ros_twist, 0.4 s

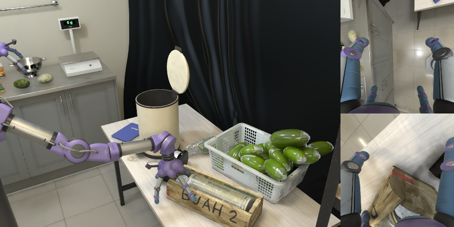R 598 -700 762, -1 -16 -99, 98 -21 2, 195, tips 0 -109 179, 146 0 158, 0 109 179, -146 0 157. L 431 401 1232, 37 13 -92, 31 -95 -2, 195, tips 0 110 179, 110 0 179, 0 -110 179, -110 0 179. Camera -307 -1477 1812, 67 58 -46, 64 -77 -4

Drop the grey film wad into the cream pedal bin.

right_twist: {linear: {x: 0.001, y: 0.001, z: -0.034}, angular: {x: 0.00, y: 0.00, z: 0.00}}
right_gripper: {position: 0.195}
right_thumb: {thumb_x: 0.000, thumb_y: 0.000, thumb_z: 0.000}
right_index: {index_x: 0.000, index_y: 0.000, index_z: 0.000}
right_middle: {middle_x: 0.000, middle_y: 0.000, middle_z: 0.000}
right_ring: {ring_x: 0.000, ring_y: 0.000, ring_z: 0.000}
left_twist: {linear: {x: 0.000, y: 0.000, z: 0.000}, angular: {x: 0.00, y: 0.00, z: 0.00}}
left_gripper: {position: 0.195}
left_thumb: {thumb_x: 0.000, thumb_y: 0.000, thumb_z: 0.000}
left_index: {index_x: 0.000, index_y: 0.000, index_z: 0.000}
left_middle: {middle_x: 0.000, middle_y: 0.000, middle_z: 0.000}
left_ring: {ring_x: 0.000, ring_y: 0.000, ring_z: 0.000}
